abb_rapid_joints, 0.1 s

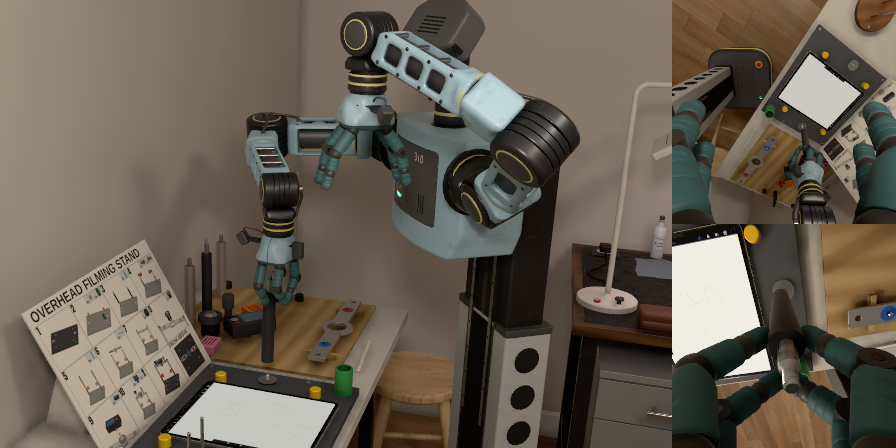R joints 89 27 -98 113 -94 83 39, 378 -37 203, 0 0 -100, -68 -73 0, 17, tips 18 -15 129, 19 18 131, -19 5 126, -19 -5 126. L joints 153 61 -107 117 -46 110 59, 311 236 512, 0 0 -100, 100 0 0, 112, tips 19 66 131, 19 -66 131, -19 -66 131, -19 66 131. Torso joints 745. Base. Camera 752 1418 820, -31 -91 -29, -95 31 4
T_ROB_R: MoveAbsJ [89.2,27.2,-98.2,113.0,-94.1,82.5,39.3], vmax, fine, tool0;
T_ROB_R: g_MoveTo 17.0;
T_ROB_R: Set_thumb [18.1,-15.4,129.4];
T_ROB_R: Set_index [18.6,17.8,130.7];
T_ROB_R: Set_middle [-18.6,4.7,126.4];
T_ROB_R: Set_ring [-18.6,-4.9,126.2];
T_ROB_L: MoveAbsJ [152.8,61.2,-107.3,116.6,-45.6,110.5,59.1], vmax, fine, tool0;
T_ROB_L: g_MoveTo 111.7;
T_ROB_L: Set_thumb [18.6,66.1,131.0];
T_ROB_L: Set_index [18.6,-66.1,131.0];
T_ROB_L: Set_middle [-18.6,-66.1,131.0];
T_ROB_L: Set_ring [-18.6,66.1,131.0];
Set_torso [745.3];
Set_base [0.0,0.0,0.0];

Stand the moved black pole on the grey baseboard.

T_ROB_R: MoveAbsJ [88.8,26.6,-98.6,112.4,-94.5,82.5,39.4], vmax, fine, tool0;
T_ROB_R: g_MoveTo 2.3;
T_ROB_R: Set_thumb [18.3,11.9,115.0];
T_ROB_R: Set_index [18.6,-23.8,102.7];
T_ROB_R: Set_middle [-18.6,-23.0,106.2];
T_ROB_R: Set_ring [-18.6,22.7,106.0];
T_ROB_L: MoveAbsJ [152.7,61.2,-107.4,116.5,-45.6,110.5,59.0], vmax, fine, tool0;
Set_base [0.1,0.1,0.0];
